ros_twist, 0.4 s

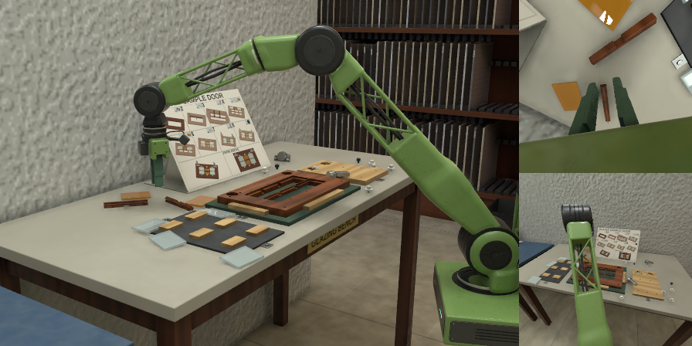R 962 80 43, -1 0 -100, -57 82 0, 25. Base. Camera 364 1616 497, 19 -95 -25, -98 -20 0

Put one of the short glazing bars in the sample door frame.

twist: {linear: {x: 0.185, y: 0.072, z: -0.012}, angular: {x: 0.00, y: 0.01, z: -0.29}}
gripper: {position: 0.025}
cmd_vel: {linear: {x: 0.000, y: 0.000}, angular: {z: 0.000}}
